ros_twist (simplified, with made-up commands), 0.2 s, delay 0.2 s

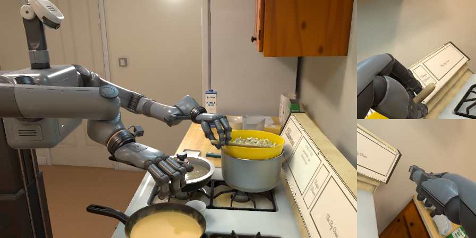R 504 -468 1164, 31 -26 -91, 71 -58 41, 0, tips 66 95 79, 27 81 104, 6 85 110, -16 79 105. L 658 -72 1135, 34 -53 -78, -59 52 -62, 11, tips 17 -32 124, 24 -58 125, 6 -60 125, -13 -40 67. Base. Camera 568 -1065 1507, -5 96 -28, 100 4 -3

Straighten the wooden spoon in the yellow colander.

right_twist: {linear: {x: 0.000, y: 0.000, z: 0.000}, angular: {x: 0.00, y: 0.00, z: 0.00}}
right_gripper: {position: 0.000}
right_thumb: {thumb_x: 0.000, thumb_y: 0.000, thumb_z: 0.000}
right_index: {index_x: 0.000, index_y: 0.000, index_z: 0.000}
right_middle: {middle_x: 0.000, middle_y: 0.000, middle_z: 0.000}
right_ring: {ring_x: 0.000, ring_y: 0.000, ring_z: 0.000}
left_twist: {linear: {x: 0.000, y: 0.000, z: 0.000}, angular: {x: 0.00, y: 0.00, z: 0.00}}
left_gripper: {position: 0.000}
left_thumb: {thumb_x: 0.000, thumb_y: 0.010, thumb_z: 0.005}
left_index: {index_x: 0.000, index_y: 0.000, index_z: 0.000}
left_middle: {middle_x: 0.000, middle_y: 0.015, middle_z: 0.001}
left_ring: {ring_x: 0.000, ring_y: 0.000, ring_z: 0.000}
cmd_vel: {linear: {x: 0.000, y: 0.000}, angular: {z: 0.00}}
